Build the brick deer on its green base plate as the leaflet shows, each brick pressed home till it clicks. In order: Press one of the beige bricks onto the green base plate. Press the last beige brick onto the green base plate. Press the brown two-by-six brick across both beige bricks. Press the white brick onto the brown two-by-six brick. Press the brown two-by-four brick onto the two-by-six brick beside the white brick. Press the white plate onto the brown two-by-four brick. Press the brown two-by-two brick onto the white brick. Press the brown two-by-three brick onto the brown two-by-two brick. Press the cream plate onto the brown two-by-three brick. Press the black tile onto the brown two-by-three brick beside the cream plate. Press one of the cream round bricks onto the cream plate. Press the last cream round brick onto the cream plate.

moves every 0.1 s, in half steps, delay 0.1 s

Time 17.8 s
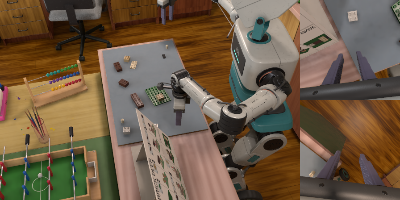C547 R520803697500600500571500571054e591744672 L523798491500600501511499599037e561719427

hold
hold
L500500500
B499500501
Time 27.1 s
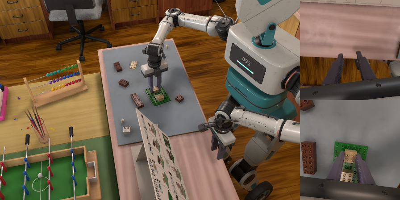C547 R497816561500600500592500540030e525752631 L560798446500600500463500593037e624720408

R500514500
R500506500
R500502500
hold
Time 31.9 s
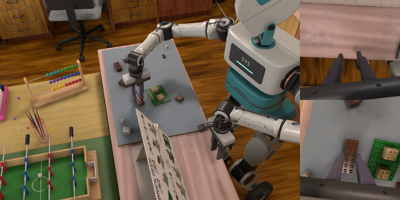C547 R476814544500600500590500543030e514756609 L559799446500600500463500593037e624720408

R583470532500504498500
R582476530500504498500
R574486529502504498500
R556500520
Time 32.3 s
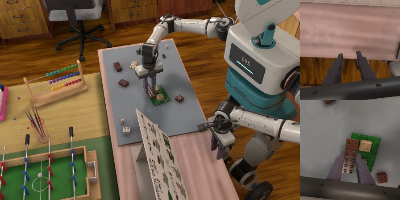C547 R493807550499600499591501541030e518754620 L559799446500600500463500593037e624720408

R529516510500502498500
R510520505
R504512502500500498500
hold
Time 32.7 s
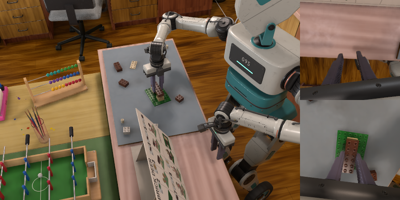C547 R500809554500600500592500539030e521753625 L559799446500600500463500593037e624720408

hold
hold
R500504500
R500508500
R500508500
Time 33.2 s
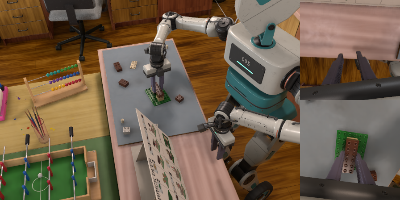C547 R501810553500600500592500539030e521754625 L559799446500600500463500593037e624720408

hold
R500502500
R500502502
R498502500
hold
R498510500
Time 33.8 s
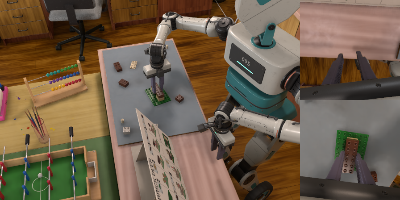C547 R501811553500600500592500539030e521754625 L560799446500600500463500593037e624720408

R500516500
R500524500
R500532500
R500530500
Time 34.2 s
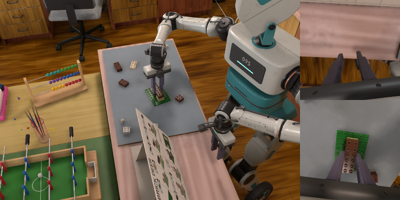C547 R501812553500600500592500539030e521754625 L560798446500600500463500593037e624720408

hold
R500518500
R500506500
R500502500
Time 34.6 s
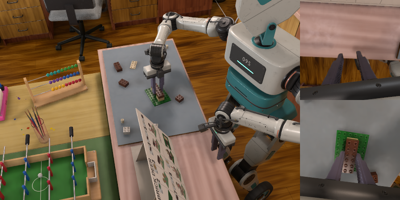C547 R501812553500600500592500539030e521754625 L560799446500600500463500593037e624720408

hold
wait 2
R500502500500500500524
R500500500
hold
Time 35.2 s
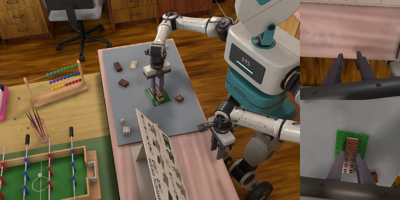C547 R501812553500600500592500539030e521754625 L559799446500600500463500593037e624720408

R500498500
R500482500
R495462492
R480454469498506498500e478486468
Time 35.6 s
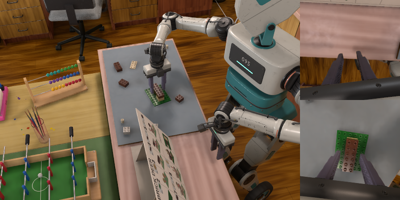C547 R500809553500600500592500539054e521754625 L559799446500600500463500593037e624720408

R462458443494512496500e468492446
R446476422492516497500
R442494412492516499500
R439506410490518499500
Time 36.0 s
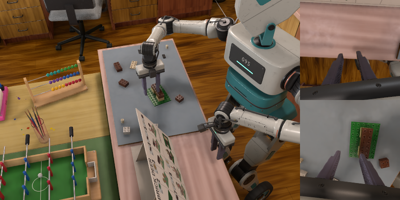C547 R491802540502600495595499531054e515753614 L559799446500600500463500593037e624720408

R439510410488518499500
R439512410490518499500
R437512408490518501500
R437512408488518503500
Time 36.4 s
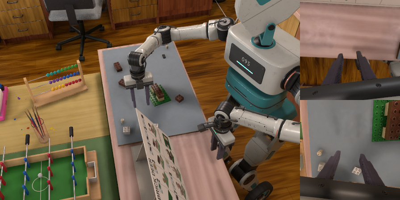C547 R478803520504599488598498518054e510754596 L559799446500600500463500593037e624720408

R439514410488518503500
R442516418490518503500
R449518428490516503500
R462520449492510503500
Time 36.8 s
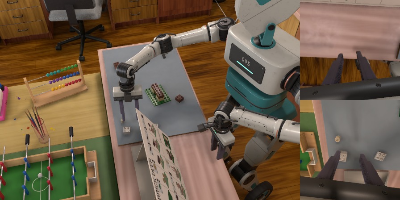C547 R466806501502598481600499505054e509753576 L559799446500600500463500593037e624720408

R476520468496506502500
R487512485498504502500
hold
hold
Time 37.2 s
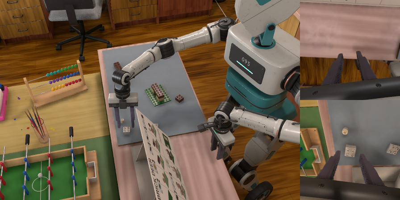C547 R462809495500598478600500500054e510752566 L559799446500600500463500593037e624720408

hold
R500502500
hold
R500502500
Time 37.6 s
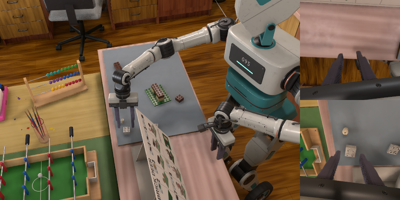C547 R462810495500597478600500500054e510752567 L559799446500600500463500593037e624720408

hold
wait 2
R500512500
R500524498
R500530498
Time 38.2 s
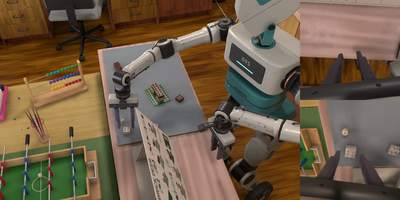C547 R462812495500597478600500500054e510753567 L559799446500600500463500593037e624720408

R502528498
R500522500
R500514500
hold
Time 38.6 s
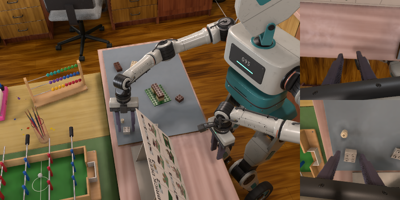C547 R462817495500597478600500500054e511756566 L559799446500600500463500593037e624720408

hold
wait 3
R500498500
hold
hold
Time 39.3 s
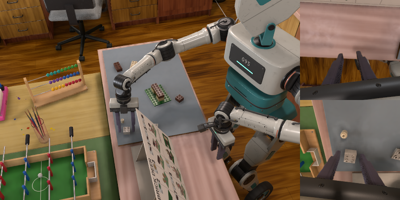C547 R462817495500597478600500500054e511756567 L559799446500600500463500593037e624720408

hold
R500500500500498500460
R500500500500498500460
R500500500500500500460
hold
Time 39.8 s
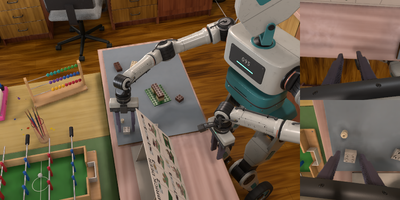C547 R462817495500597478600500501054e511756566 L559799446500600500463500593037e624720408

hold
R500500500500500500467
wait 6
R502492504
R505480512500498500500
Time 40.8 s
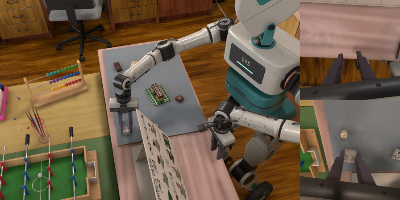C547 R462817495500597478600500501030e511756566 L559799446500600500463500593037e624720408

R514472529500494500500
R530470552500490500500
R539474573500488498500
R544478583500486498500
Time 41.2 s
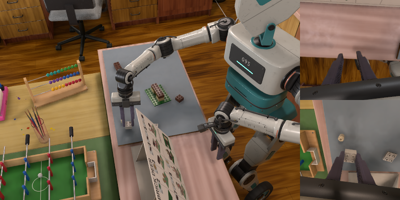C547 R465812501500597478600501505030e509756576 L559799446500600500463500593037e624720408

R548482587500486498500
R548482587500484498500
R548482587502484496500
R548482587502484496500
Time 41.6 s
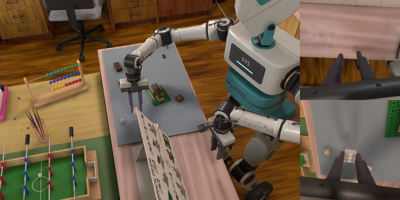C547 R475807520502597477599502515030e511757599 L559799446500600500463500593037e624720408

R548482587500484498500
R549482589500484498500
R547484589502484498500
R546484587502484498500
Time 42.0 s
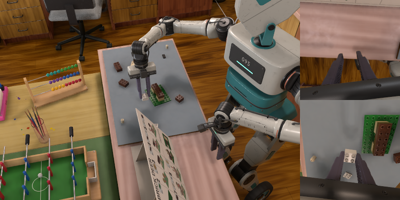C547 R485803539505597478596501527030e517754618 L559799446500600500463500593037e624720408

R546488581500486498500
R541494573500486498500
R530506556502490498500
R514518531
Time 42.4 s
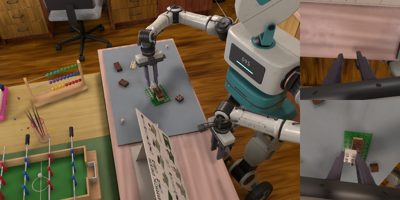C547 R495801557508597479593501537030e527749635 L559799446500600500463500593037e624720408

R505520512500498500500
R502510502500498500500
hold
hold
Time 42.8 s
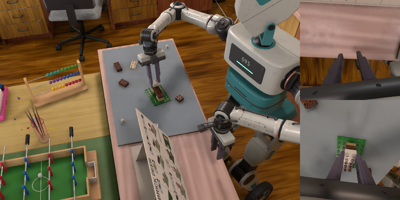C547 R497804561509597479592500540030e531747638 L559799446500600500463500593037e624720408

hold
R498506500
R498510502
R500508502
hold
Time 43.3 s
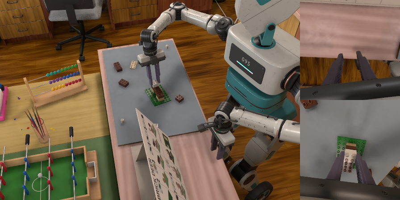C547 R497805561509597480592500540030e531747638 L559799446500600500463500593037e624720408

R500502500
R500502498
hold
R502504500
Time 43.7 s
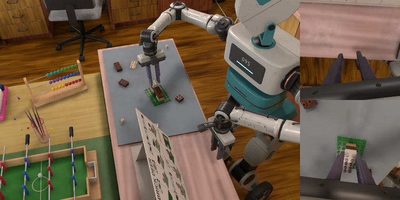C547 R497805561509597479592500540030e531747638 L559799446500600500463500593037e624720408

R502508500
R500514500
R502522500
R502524500
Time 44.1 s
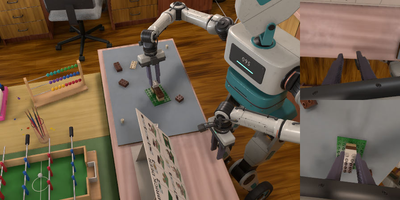C547 R497806561508597479592501540030e531748639 L560799446500600500463500593037e624720408

R502526498
hold
R502516500
R500506500
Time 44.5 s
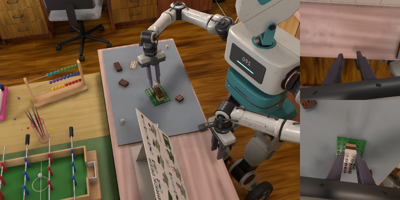C547 R497806561508597479592501540030e531748638 L560799446500600500463500593037e624720408

R500502500
hold
hold
hold
R500502500500500500524
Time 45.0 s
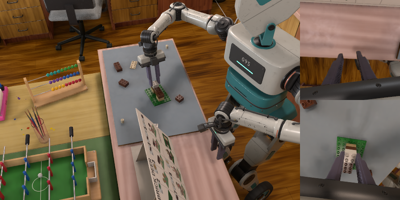C547 R497806561509597479592500540030e531748638 L559799446500600500463500593037e624720408

R500500500
hold
R500498500
R498482502
R491468511502500500500
R464470535504502502500
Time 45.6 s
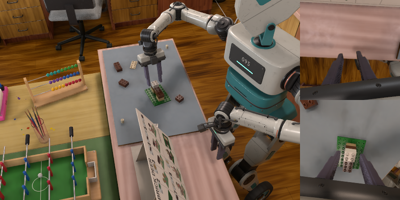C547 R497803561509598480592500540054e531747638 L559799446500600500463500593037e624720408

R438482557506502504500
R425494572508500503500
R421502576510500503500
R419504576510502505500
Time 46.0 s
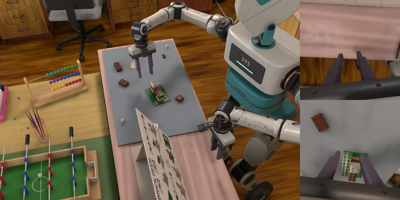C547 R483800574507599484592500539054e530746638 L559799446500600500463500593037e624720408

R419506576510502505500
R419506576510500505500
R417508576510500505500
R417510576510500505500
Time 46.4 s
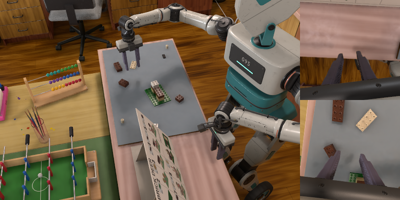C547 R466801591504600491592500538054e528748635 L559799446500600500463500593037e624720408

R419512574511500507500
R427522567511500507500
R438530559510500505500
R459534539
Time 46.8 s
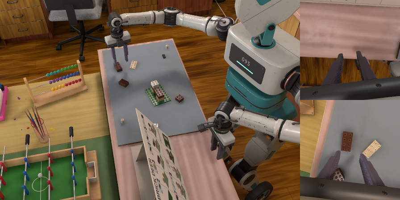C547 R450805607501600497593500538054e522749627 L559799446500600500463500593037e624720408

R477532520
R490520507
hold
R498500500502502502500
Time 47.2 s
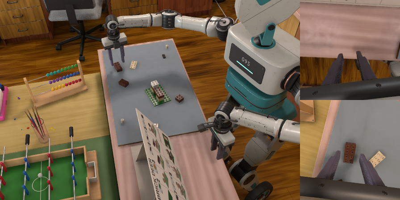C547 R445810611501600499593500538054e519750623 L559799446500600500463500593037e624720408

hold
hold
R500512498500498500500
R500524498
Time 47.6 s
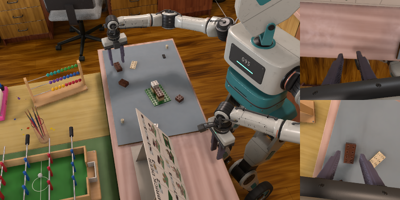C547 R445810611500600500593500537054e519750623 L559799446500600500463500593037e624720408

R500530498
R500530500
R500522500
R500514500
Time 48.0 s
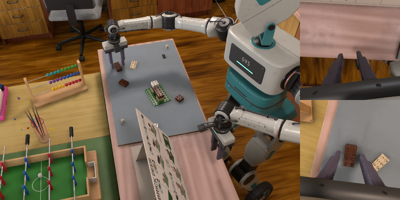C547 R445817611500600500593500538054e519752623 L559799446500600500463500593037e624720408

hold
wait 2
R500500498500500500460
R500500498500500500460
R500500500500500500460
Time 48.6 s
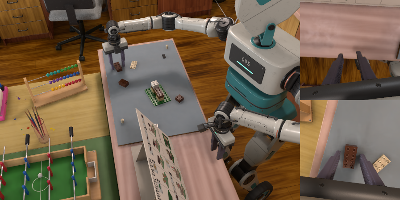C547 R445818610500600500593500538054e519753623 L559799446500600500463500593037e624720408

R500500500500500500460
hold
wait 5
R502492498
R507478491
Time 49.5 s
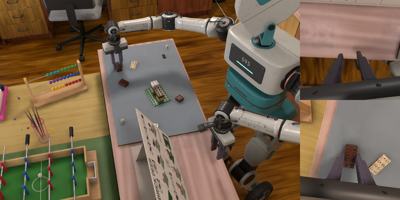C547 R445818610500600500593500538030e519753623 L559799446500600500463500593037e624720408

R522468476
R543462455
R560464440
R567468431
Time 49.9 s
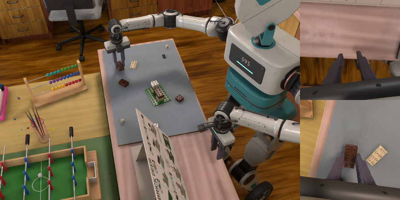C547 R450812605499600500593500538030e522751627 L559799446500600500463500593037e624720408

R569470427498498498500
R569470425
R569470427
R569472427
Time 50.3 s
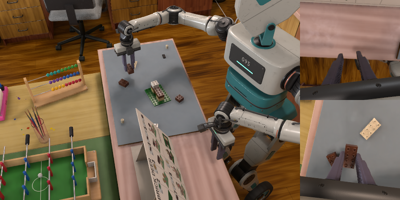C547 R465804589499600500592501539030e526749633 L559799446500600500463500593037e624720408

R569472425
R569470425e487494485
R569470425
R569472425
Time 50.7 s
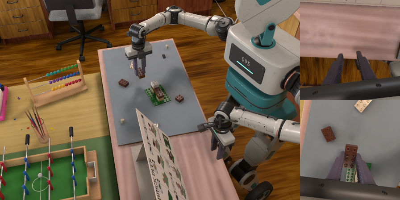C547 R480798573499600500592501539030e525749631 L559799446500600500463500593037e624720408

R569480425
R569490425e475496464
R561512433500498498500
R545538451
